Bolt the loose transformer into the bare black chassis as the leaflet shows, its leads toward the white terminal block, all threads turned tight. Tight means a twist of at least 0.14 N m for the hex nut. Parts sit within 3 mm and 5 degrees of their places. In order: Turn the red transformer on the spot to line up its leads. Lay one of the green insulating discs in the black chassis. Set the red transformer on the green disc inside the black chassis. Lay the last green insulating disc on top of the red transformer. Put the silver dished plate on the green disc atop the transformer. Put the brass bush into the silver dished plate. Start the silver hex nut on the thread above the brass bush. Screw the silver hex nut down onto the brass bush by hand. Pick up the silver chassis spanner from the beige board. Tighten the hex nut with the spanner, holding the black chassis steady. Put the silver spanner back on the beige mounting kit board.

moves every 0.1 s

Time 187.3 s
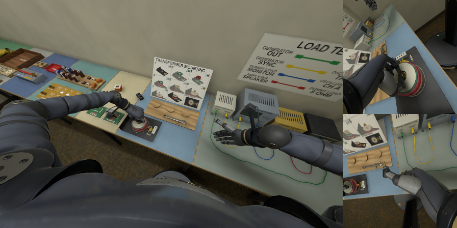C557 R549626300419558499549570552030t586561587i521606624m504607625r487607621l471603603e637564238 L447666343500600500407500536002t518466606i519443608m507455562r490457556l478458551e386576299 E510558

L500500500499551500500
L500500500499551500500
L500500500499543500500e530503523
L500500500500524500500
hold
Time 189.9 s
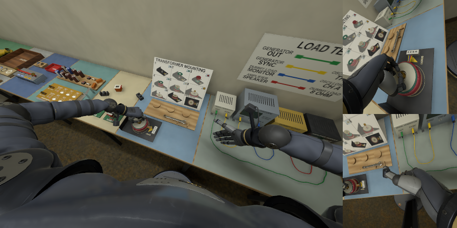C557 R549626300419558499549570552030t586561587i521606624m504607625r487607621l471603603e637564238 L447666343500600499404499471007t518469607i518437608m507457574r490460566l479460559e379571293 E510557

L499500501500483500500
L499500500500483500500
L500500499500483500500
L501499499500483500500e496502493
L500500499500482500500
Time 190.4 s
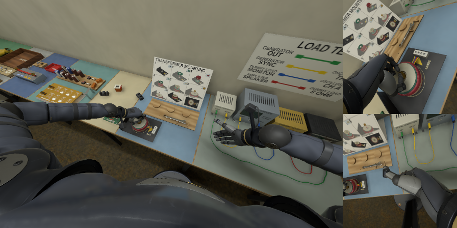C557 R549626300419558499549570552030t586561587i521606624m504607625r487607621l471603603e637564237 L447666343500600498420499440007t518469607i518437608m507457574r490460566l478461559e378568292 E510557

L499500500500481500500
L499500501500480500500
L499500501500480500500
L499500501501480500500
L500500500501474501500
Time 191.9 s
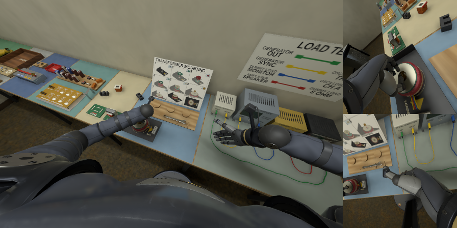C557 R549626300419558499549570552030t586561587i521606624m504607625r487607621l471603603e637564238 L445666342501600501596500471007t517469607i518437608m507457574r490460566l478461560e405609288 E510557

L502501499499468500500e513488529
L500499501499485501500
hold
hold
hold
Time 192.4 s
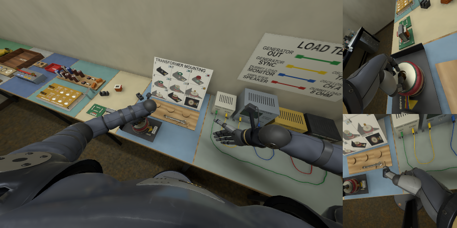C557 R549626300419558499549570552030t586561587i521606624m504607625r487607621l471603603e637564238 L446666342500600500600500500007t517469607i518437608m507457574r490460566l478461560e409606295 E510557

Le497493506
Le495485512
Le494481515
Le495481516
Le496480516
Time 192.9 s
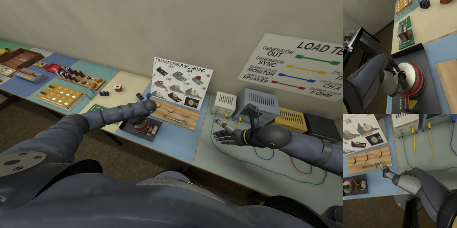C557 R549626300419558499549570552030t586561587i521606624m504607625r487607621l471603603e637564237 L446666342500600500600500500007t517469607i518437608m507457574r490460566l478461560e406599301 E510558

Le497480516
Le499480516
L500500500500500500500t500495500i500505500e500482514
Le500488508
hold
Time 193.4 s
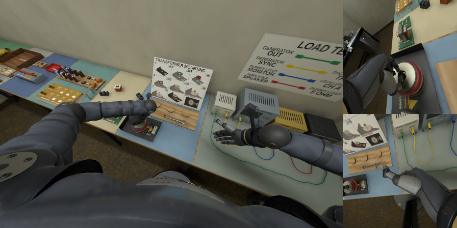C557 R549626300419558499549570552030t586561587i521606624m504607625r487607621l471603603e637564237 L446666342500600500600500500002t517466607i518441608m507457574r490460566l478461560e406590308 E510557

L499500500t501502500i501505500
Li500501499
Lt501499498i501503498m500500499r500500499l501500499
Lt501494497i501504497m500500497r500500497l501500497
Lt500493496i501506497
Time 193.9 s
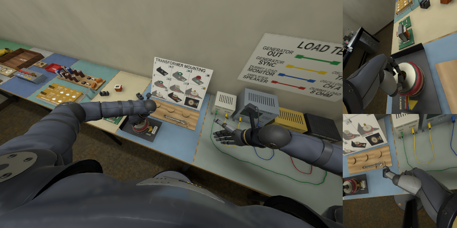C557 R549626300419558499549570552030t586561587i521606624m504607625r487607621l471603603e637564238 L446666342500600500600500500002t518467606i519443607m507456573r490460564l479461558e406590308 E510557

Lt500494497m500500497r500500497
Lt500493497i501507497m500500497r500500497l501499497
Lm500500497
Lm500500497r500500497
L500500500500505500500m500500497r500499497l500500498
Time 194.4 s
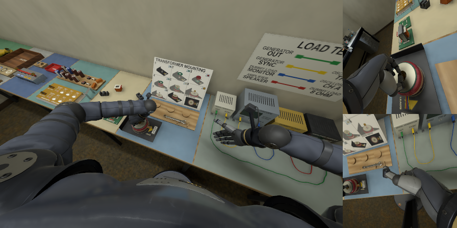C557 R549626300419558499549570552030t586561587i521606624m504607625r487607621l471603603e637564238 L446666342500600500600500500002t518467606i519443607m507456569r490460561l479460554e406590308 E510557

L500500500500525500500
L499500501500545500500m500500497r500499497l500500498
L499500501500554500500e473479493
L500501501500556500500m500500497r500499498l500499499
L500501501500556500500e468474486
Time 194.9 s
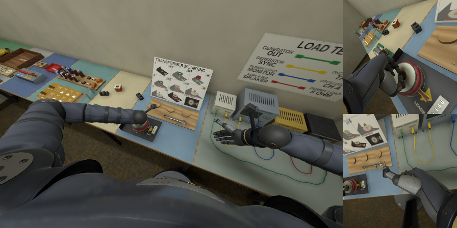C557 R549626300419558499549570552030t586561587i521606624m504607625r487607621l471603603e637564238 L446666343500600500564500423002t518466606i518443608m507456564r490459557l479460552e395581305 E510558

L500501501500556500500
L500501501500556500500m500499499r499499499l500499499
L500501501500556499500e474473482
L500501501500556499500
L500501501500555500500
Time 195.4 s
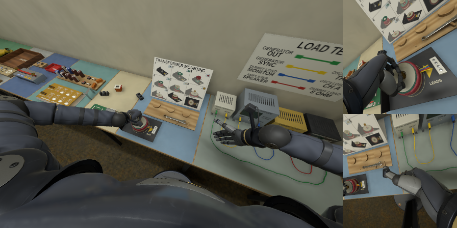C557 R549626300419558499549570552030t586561587i521606624m504607625r487607621l471603603e637564238 L446666343500600500465500406002t518466606i518443608m507455563r490458556l478458551e381568297 E510557

L501501500500551500500
L501501500500546499500e512470523
L501501501500542499500
L501500502500539500500
L501500501500536500500e522489523
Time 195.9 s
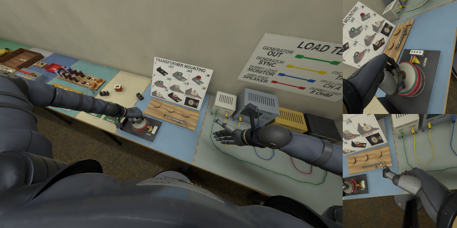C557 R549626300419558499549570552030t586561587i521606624m504607625r487607621l471603603e637564238 L447666343501600500407501462002t518467607i518443608m507455563r489458556l478458551e387554306 E510558

L501500501500540500500e518498517
L501500501500548500500e517509514
L501500500500553501500e517518512
L501501500500555501500e519524511
L501501500500556501500e522527511
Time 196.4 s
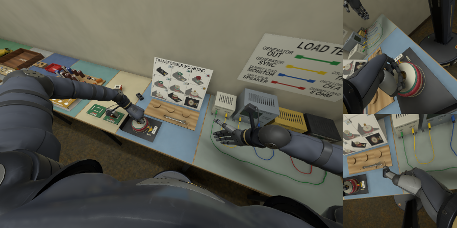C557 R549626300419558499549570552030t586561587i521606624m504607625r487607621l471603603e637564238 L447666342500600500415500553002t518467607i518443608m507455563r489458556l478458551e396560314 E510557

R500500500 L500501500500555500500
L500501500499542500500
L501501501500521500500
hold
L500501501500500500500
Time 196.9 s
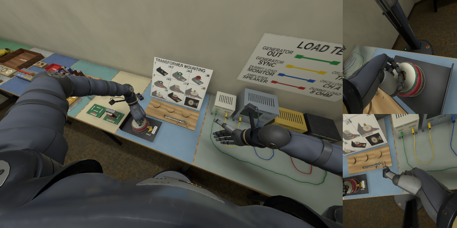C557 R549626300419558499549570552030t586561587i521606624m504607625r487607621l471603603e637564238 L447666342500600500451500587002t518466607i518443608m507455563r489458556l478458551e406565319 E510557

hold
hold
Lt500496498i501504498
Lt500500501i500501500
Lt500502500i500498500
Lt500503500i499497500
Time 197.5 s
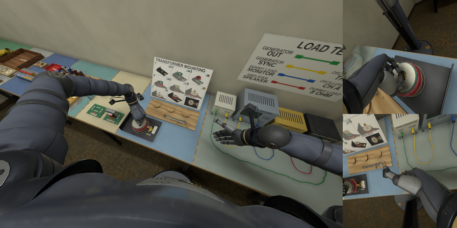C557 R549626300419558499549570552030t586561587i521606624m504607625r487607621l471603603e637564238 L447666342500600500451500587003t518467607i518442608m507455563r489458556l478458551e406565319 E510557

Lt500505501i499496500
L501500500t500502500
Li500498500m500500501
Lt500499499i500498500m500501505r501502503l500501501
Lm500501506r500502506l501502505
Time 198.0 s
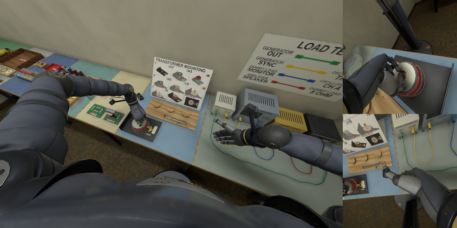C557 R549626300419558499549570552030t586561587i521606624m504607625r487607621l471603603e637564238 L447667342500600500450500587008t518470607i518438608m507456564r490458556l478459551e406565319 E510557

Lm500500506r500501505
L500500500500487500500m499500506r500500503
L500500501500465500500m499500505r500499504l501501503
L499500501500450500500
L499500500501445500500m500500502l500501502
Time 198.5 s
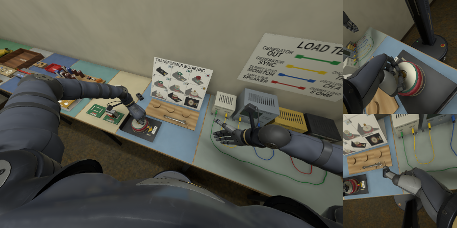C557 R549626300419558499549570552030t586561587i521606624m504607625r487607621l471603603e637564237 L447667343499600500418500557008t518469606i518436608m506457573r490459564l479461557e397564314 E510557

L499500500501444500500r500500502l500500502
L500499500501444499500
L500499500500444499500r500501501
L501499500500443499500
L501499501501450499500e505476509
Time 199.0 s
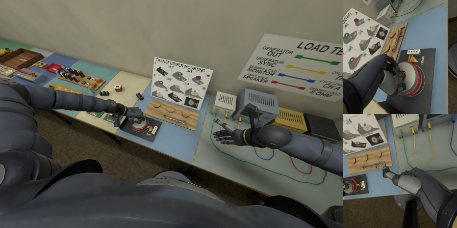C557 R549626300419558499549570552030t586561587i521606624m504607625r487607621l471603603e637564238 L447667343500600499410499457008t518469606i518436608m506457574r490460566l479461559e385557305 E510557

L499499501501462500500e505487507
L498501500500469501500e501500501
L498501500500472501500e497508496
L499500500500467500500e494518491
L499500500501456500500e494530488
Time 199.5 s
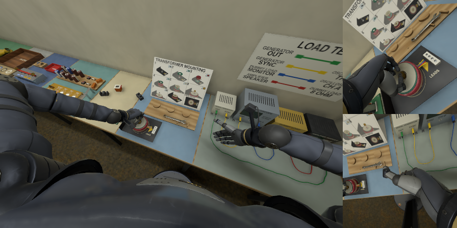C557 R549626300419558499549570552030t586561587i521606624m504607625r487607621l471603603e637564238 L446666343500600500448500415008t518470606i518436608m506457574r490460566l479461559e385557304 E510557

L498500499500447501500e501537492
L498500499500444501500
L500500500500444501500
L501500500501445501500e530525519
L501500500501444501500
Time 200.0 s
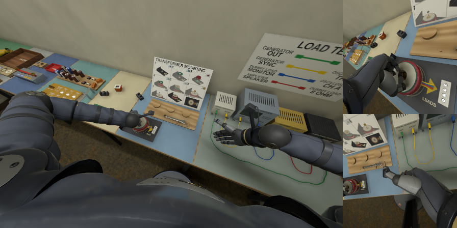C557 R549626300419558499549570552030t586561587i521606624m504607625r487607621l471603603e637564238 L446666342500600499543499410008t518470606i518436608m506457574r490460566l479461559e392574307 E510558

L501500501501444500500e532523515
L501500500500444500500
L501500500500444500500e527519509
L501500500500457501500
L501499501500479501500
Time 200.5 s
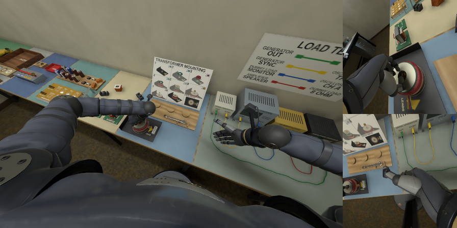C557 R549626300419558499549570552030t586561587i521606624m504607625r487607621l471603603e637564238 L446666342500600500600500495008t518470606i518436608m506457574r490460566l479461559e406584312 E510558

hold
hold
hold
L500501501t500495500i501505500
hold
